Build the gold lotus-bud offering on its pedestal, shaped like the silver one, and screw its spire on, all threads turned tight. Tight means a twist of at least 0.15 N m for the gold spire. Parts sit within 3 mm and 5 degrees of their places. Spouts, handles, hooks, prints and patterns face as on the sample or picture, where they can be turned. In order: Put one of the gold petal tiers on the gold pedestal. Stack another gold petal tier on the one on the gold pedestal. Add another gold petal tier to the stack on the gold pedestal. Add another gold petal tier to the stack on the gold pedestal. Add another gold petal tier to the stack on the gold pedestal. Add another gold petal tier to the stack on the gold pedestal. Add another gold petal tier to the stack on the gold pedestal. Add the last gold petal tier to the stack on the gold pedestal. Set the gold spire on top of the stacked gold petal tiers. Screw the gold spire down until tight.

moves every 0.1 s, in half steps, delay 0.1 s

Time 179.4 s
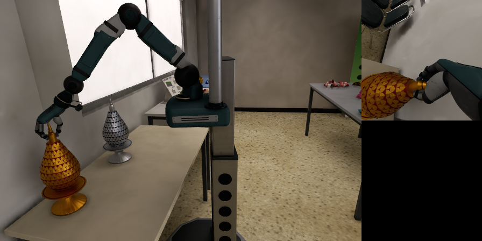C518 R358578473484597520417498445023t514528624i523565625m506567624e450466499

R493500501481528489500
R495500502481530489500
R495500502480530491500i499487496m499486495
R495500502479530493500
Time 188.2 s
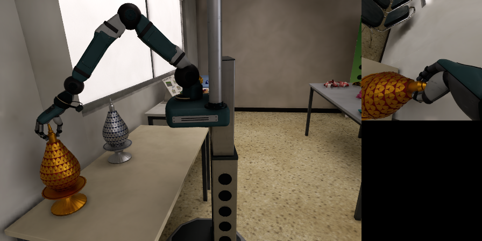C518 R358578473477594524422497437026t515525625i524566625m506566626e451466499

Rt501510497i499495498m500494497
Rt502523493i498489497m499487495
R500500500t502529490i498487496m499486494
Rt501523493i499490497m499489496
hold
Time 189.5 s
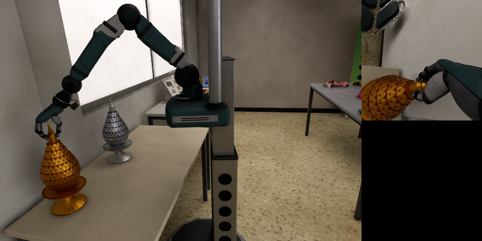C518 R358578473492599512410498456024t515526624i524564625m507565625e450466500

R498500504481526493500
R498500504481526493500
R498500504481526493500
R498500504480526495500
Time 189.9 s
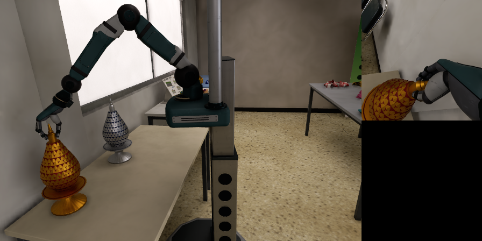C518 R358578473497600500403497475024t515526624i524564625m507565625e449467501

R501500503480526495500
R501500503479526497500
R500500504479526497500
R500500504480526500500
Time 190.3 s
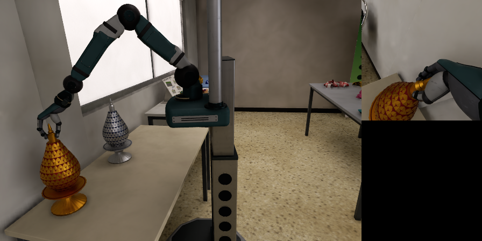C518 R358578473498599486400497494024t515526624i524564625m507565625e449466501

R501502503480524500500
R501502503480522500500t503526491i498489496
R501502503484518501500t504528490i497488496m499487495
R502500501488514501500t504531488i497487495m499485494
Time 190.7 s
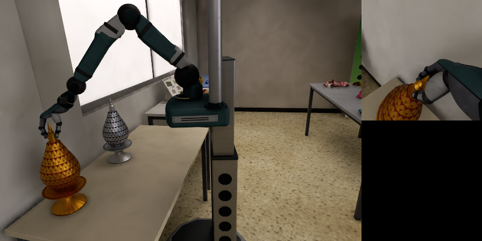C518 R358578474494596473401497511023t515526624i524564625m507565624e450466502

R502500501493508501500t504532487i497486495
R500500500496504500500
Rt503532488
hold
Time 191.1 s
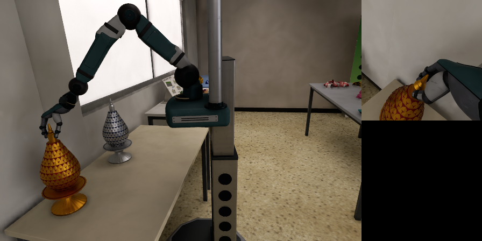C518 R358578474493595470401497515023t516526624i523564625m506565624e450466502

hold
R502500501493506501500t502530489i498487495m499486495
R502500501488512501500t502522493i499490497m499490497
R502502501486516502500t500508498i500497499m500496499
R504502502483516503500t500499500i500501500m501501500
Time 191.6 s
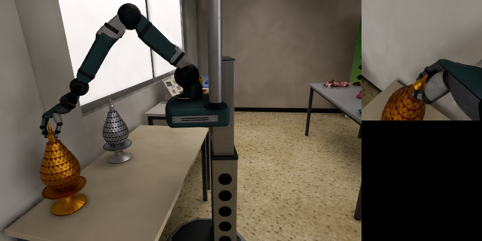C518 R358578474490593466402497520024t516526624i524564625m506565624e450466503

R502502501488512503500t500497500i500503500m501503500
R502500501492508503500t500496500i499505500m500504500
R503500499495504502500t500491500i500512500m500511500
Rt500493500i500509500
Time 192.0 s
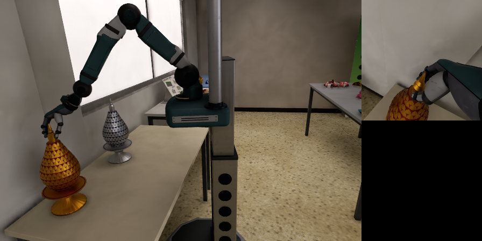C518 R358578474485590459404497529032t515522624i523569625m507569625e450466503

R498500499t500496500m500505500
Rt500500501
R500500500503498499500t500501500
R498498499512490492500m500500501
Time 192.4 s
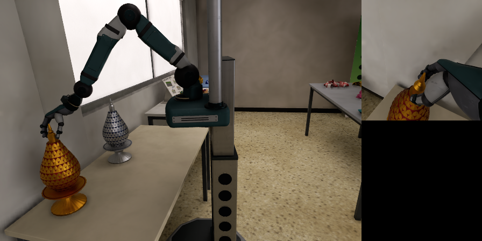C518 R358578474485590459404497529045t515516625i524576625m507576625e450466503

R497494497523478484500
R496492494538460476500
R493492490548444472500
R492492490554426470500
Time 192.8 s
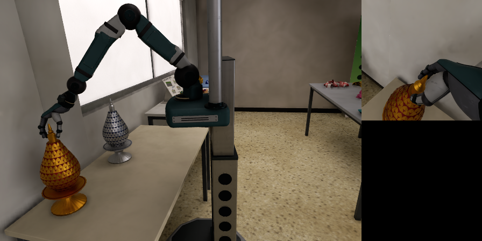C518 R358577474504597477400506508044t515517624i524576625m507576626e448467501

R494492489554414470500
R497494488548406472500
R500496487542400476500
R504496486536394479500
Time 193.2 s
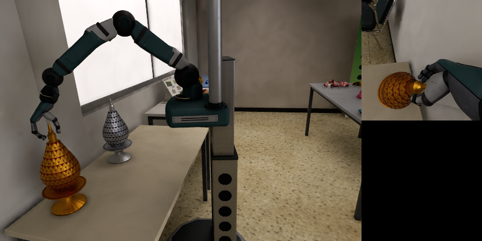C518 R357576473524594524417533454044t515517624i524576625m507576626e441476497

R507498490530392483500
R510498493526392486500
R511498496522392486500
R510500498518390489500
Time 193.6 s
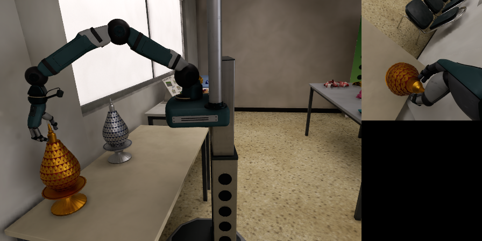C518 R358575472502583555475554419044t515517624i524576625m507576626e438481493

R511500501514392489500
R511498505510392492500
R510498507508392493500
R509498509507394494500
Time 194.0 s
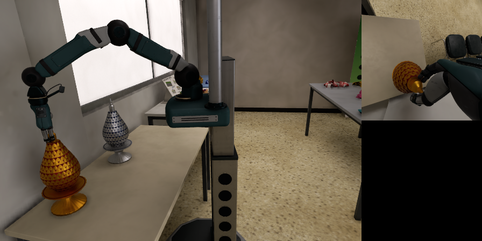C518 R359574472463579549542561433044t515517624i524576625m507576626e440480492

R508500510504398495500t500506500i500495500m500494499
R505498513503402497500t500510500i500490500
R503498512502408496500t500504500i500496500m500495500
R502500510501426498500t500497500i500496500m500499500
